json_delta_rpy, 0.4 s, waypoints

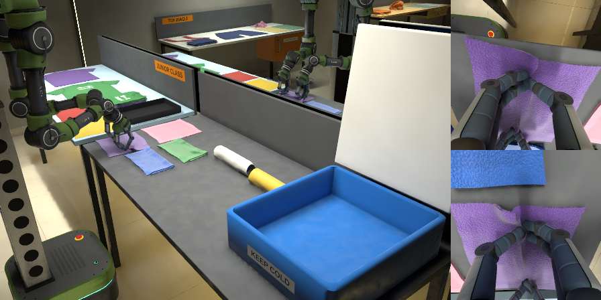R 412 -95 821, 0 0 -100, -100 1 0, 0, tips 0 -11 145, 12 3 146, -12 6 146. L 427 65 822, 0 0 -100, 100 0 0, 0, tips 0 4 143, 12 -4 146, -12 -2 145. Base. Camera -242 -1892 1644, 52 74 -42, 81 -59 -4

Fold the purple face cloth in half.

{"right": {"position": {"x": -3.0, "y": -0.4, "z": 34.9}, "rotation": {"roll": -0.5, "pitch": 0.6, "yaw": 0.0}, "thumb": {"thumb_x": 0.0, "thumb_y": 24.0, "thumb_z": -13.3}, "index": {"index_x": 0.0, "index_y": -17.7, "index_z": -9.8}, "middle": {"middle_x": 0.0, "middle_y": -17.7, "middle_z": -9.0}}, "left": {"position": {"x": -2.9, "y": -0.1, "z": 35.8}, "rotation": {"roll": 0.1, "pitch": 1.4, "yaw": 0.0}, "thumb": {"thumb_x": 0.0, "thumb_y": -19.5, "thumb_z": -11.9}, "index": {"index_x": 0.0, "index_y": 17.0, "index_z": -8.9}, "middle": {"middle_x": 0.0, "middle_y": 16.1, "middle_z": -9.0}}, "base": {"forward": 0.0, "left": 0.1, "turn_left": 0.0}}
